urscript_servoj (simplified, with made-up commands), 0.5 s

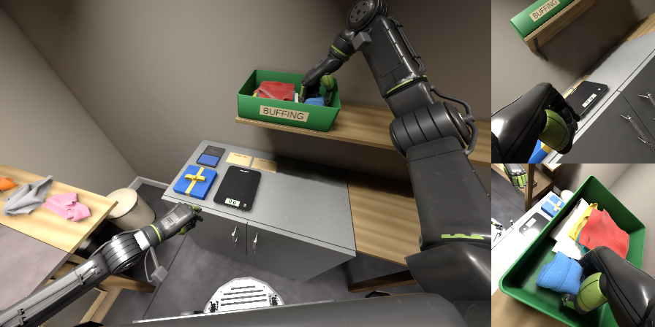R joints 91 30 -52 51 83 -107 -47, 578 -271 1172, -13 -24 -96, 35 90 -27, 22, tips 14 21 124, 15 73 125, 6 43 76, -10 40 66, -22 40 58. L joints -9 60 -32 131 23 -19 19, 346 133 892, 34 -34 -88, -63 61 -48, 0, tips 21 -44 81, 17 -48 125, 6 -43 74, -10 -40 66, -22 -39 60. Torso joints 476. Base. Camera 101 -6 1443, 66 -5 -75, -8 -100 0
right: servoj([1.5915, 0.5296, -0.9052, 0.8819, 1.4424, -1.8722, -0.8196])
right: rq_move(196)
right: set_thumb([0.014, 0.021, 0.124])
right: set_index([0.015, 0.073, 0.125])
right: set_middle([0.006, 0.043, 0.076])
right: set_ring([-0.010, 0.040, 0.066])
right: set_little([-0.022, 0.040, 0.058])
left: servoj([-0.1633, 1.0432, -0.5537, 2.2838, 0.4006, -0.3230, 0.3311])
left: rq_move(255)
left: set_thumb([0.021, -0.044, 0.081])
left: set_index([0.017, -0.048, 0.125])
left: set_middle([0.006, -0.043, 0.074])
left: set_ring([-0.010, -0.040, 0.066])
left: set_little([-0.022, -0.039, 0.060])
set_torso([0.476])
set_base([0.000, 0.000, 0.0000])

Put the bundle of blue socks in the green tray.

right: servoj([1.5832, 0.5361, -0.8950, 0.8971, 1.4498, -1.8639, -0.8124])
right: rq_move(180)
right: set_thumb([0.015, 0.017, 0.124])
right: set_index([0.015, 0.077, 0.125])
right: set_middle([0.006, 0.044, 0.075])
right: set_little([-0.021, 0.039, 0.059])
left: set_thumb([0.021, -0.045, 0.080])
left: set_index([0.017, -0.047, 0.124])
set_base([0.000, 0.000, 0.0002])
